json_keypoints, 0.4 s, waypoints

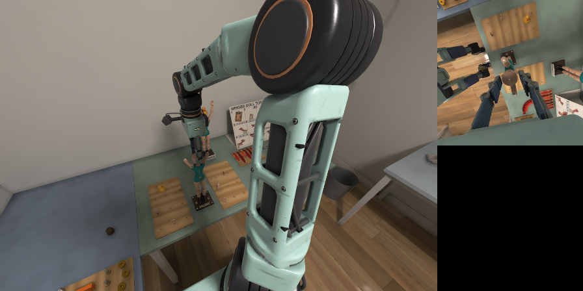R 458 -15 328, 1 -1 -100, 100 0 1, 47. Base. Camera -3 100 766, 70 -32 -64, -41 -91 0
{"arm": {"points": [456.5, -14.3, 447.8, 424.0, -15.2, 327.5, 491.2, -15.4, 328.1]}, "base": [0.0, 0.0, 0.000]}

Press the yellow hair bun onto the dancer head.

{"arm": {"points": [458.1, -11.3, 465.1, 425.6, -12.1, 344.8, 492.7, -12.4, 345.3]}}
